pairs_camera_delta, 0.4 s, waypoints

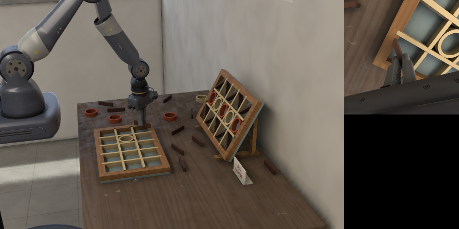R -119 30 1666, 3 92 40, -51 36 -78, 7. Base. Camera 755, -2 -91 -41

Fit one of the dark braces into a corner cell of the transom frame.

position x=-7 y=+5 z=-2 rotation rx=+0.0 ry=+1.8 rz=+0.8 grip=-7 | base forward=+0 left=+0 turn_left=+0.0
